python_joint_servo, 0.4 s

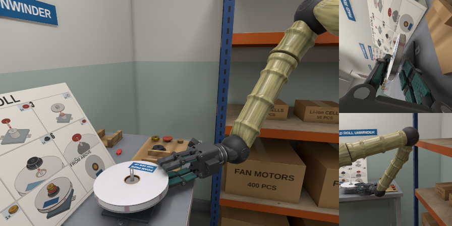R joints 112 45 20 123 77 -51 87, 596 -101 57, 30 95 -4, -2 -3 -100, 35. Torso joints 599. Base. Camera 275 220 347, 67 -69 -28, -72 -70 0
arm.servo_j([1.963, 0.793, 0.342, 2.144, 1.339, -0.893, 1.514])
arm.gripper.move(0.035)
torso.move(0.599)
base.move(0.000, 0.000, 0.000)

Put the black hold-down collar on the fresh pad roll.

arm.servo_j([2.001, 0.816, 0.299, 2.154, 1.303, -0.899, 1.537])
